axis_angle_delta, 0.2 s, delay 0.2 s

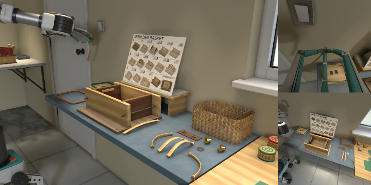R 686 -175 353, 87 -25 -43, -42 -83 -37, 0, tips 0 -8 199, 4 4 199, -4 4 199. Base. Camera -357 -1635 483, 69 66 -28, 69 -72 0

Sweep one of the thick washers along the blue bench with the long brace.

position: 2.5 10.5 -0.2; rotation: 0.09 -0.41 0.91 16.8; gripper: 0.6; thumb: 0.0 1.3 -0.5; index: -1.4 -1.0 -0.7; middle: 1.4 -0.9 -0.7
